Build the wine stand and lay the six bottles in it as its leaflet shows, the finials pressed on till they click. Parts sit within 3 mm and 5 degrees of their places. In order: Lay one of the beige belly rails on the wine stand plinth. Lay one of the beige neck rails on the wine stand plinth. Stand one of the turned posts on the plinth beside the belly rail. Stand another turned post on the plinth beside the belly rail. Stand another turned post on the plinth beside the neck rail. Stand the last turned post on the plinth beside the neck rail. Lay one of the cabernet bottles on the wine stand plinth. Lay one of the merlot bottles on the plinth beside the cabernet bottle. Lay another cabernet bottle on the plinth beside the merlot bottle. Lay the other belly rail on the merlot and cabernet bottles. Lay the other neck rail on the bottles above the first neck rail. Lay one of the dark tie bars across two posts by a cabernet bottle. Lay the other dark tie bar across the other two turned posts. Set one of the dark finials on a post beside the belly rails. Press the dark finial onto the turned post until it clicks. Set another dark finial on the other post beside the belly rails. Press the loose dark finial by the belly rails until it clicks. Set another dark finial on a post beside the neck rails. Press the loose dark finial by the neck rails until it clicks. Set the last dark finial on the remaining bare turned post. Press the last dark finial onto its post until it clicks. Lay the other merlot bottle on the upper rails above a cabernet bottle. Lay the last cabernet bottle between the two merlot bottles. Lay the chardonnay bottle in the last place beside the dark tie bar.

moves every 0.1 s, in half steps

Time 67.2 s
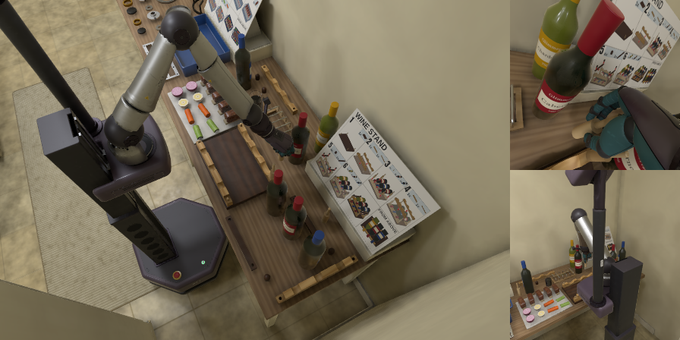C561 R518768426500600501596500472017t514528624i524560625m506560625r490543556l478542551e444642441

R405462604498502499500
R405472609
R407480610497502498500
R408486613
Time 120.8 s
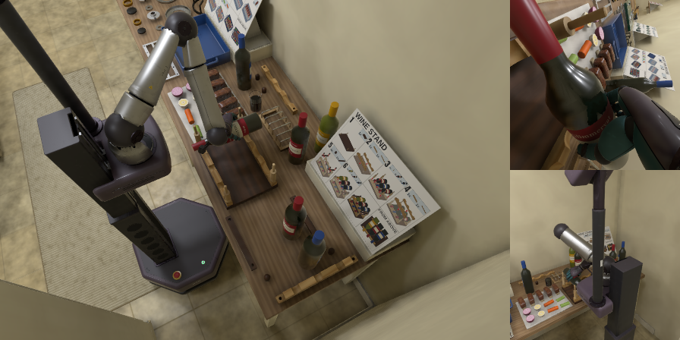C561 R473780454550584523456501590068t517511625i522595627m505592626r488591622l472592608e440664467

hold
R496500499502500501500t496541488
hold
hold
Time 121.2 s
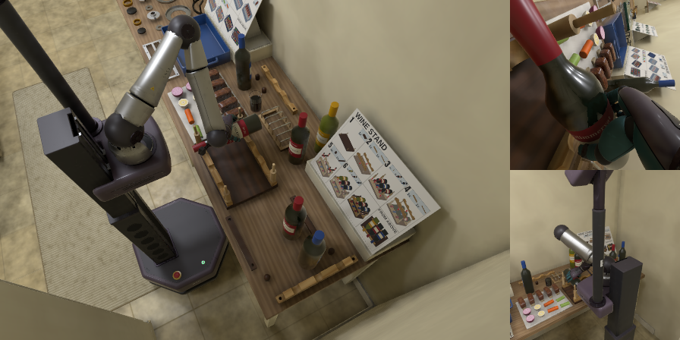C561 R472782455549584524456500590068t516510625i522595627m505591626r488591622l472592608e441667467

hold
R499506494500500503500
R499520494
R500532493500502503500
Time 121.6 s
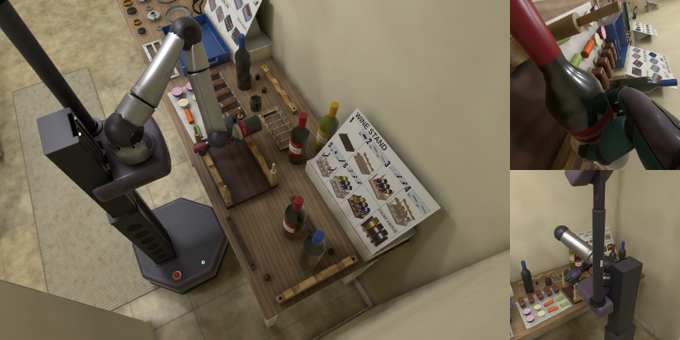C561 R472784455548584524456500590068t516510625i522595627m505591626r488591622l472592608e443668467

R499536494500502503500e522540501
R499532494e518540503
R495528496i500486502
R497522498
